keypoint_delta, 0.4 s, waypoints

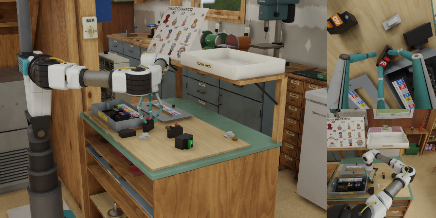R -71 621 1812, 1 100 0, -89 1 45, 42, tips 0 -24 198, 26 12 199, -26 12 199. Base. Camera 1558, 0 30 95, 100 1 0

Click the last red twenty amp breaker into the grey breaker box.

R499490500484501510518500493t500507498i485494496m515494496 B500500500
